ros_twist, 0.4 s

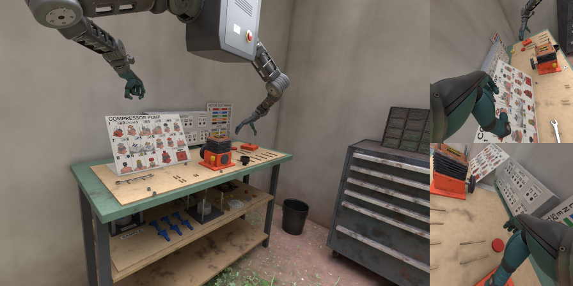R 107 -598 137, 0 1 -100, 82 57 1, 96, tips 15 -20 118, 21 115 119, 4 115 121, -13 115 116. L 341 160 361, -1 0 -100, -26 97 0, 30, tips 15 -16 107, 16 -78 108, 6 -44 74, -10 -40 66. Base. Camera -484 791 425, 51 -83 -24, -84 -53 6

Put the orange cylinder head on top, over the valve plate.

right_twist: {linear: {x: -0.017, y: -0.164, z: -0.090}, angular: {x: -0.01, y: -0.01, z: -1.01}}
right_gripper: {position: 0.096}
right_thumb: {thumb_x: 0.000, thumb_y: 0.000, thumb_z: 0.000}
right_index: {index_x: 0.000, index_y: 0.000, index_z: 0.000}
right_middle: {middle_x: 0.000, middle_y: 0.000, middle_z: 0.000}
right_ring: {ring_x: 0.000, ring_y: 0.000, ring_z: 0.000}
left_twist: {linear: {x: 0.000, y: 0.000, z: 0.000}, angular: {x: 0.00, y: 0.00, z: 0.00}}
left_gripper: {position: 0.030}
left_thumb: {thumb_x: 0.000, thumb_y: 0.000, thumb_z: 0.000}
left_index: {index_x: 0.000, index_y: 0.000, index_z: 0.000}
left_middle: {middle_x: 0.000, middle_y: 0.000, middle_z: 0.000}
left_ring: {ring_x: 0.000, ring_y: 0.000, ring_z: 0.000}
cmd_vel: {linear: {x: 0.000, y: 0.000}, angular: {z: 0.000}}
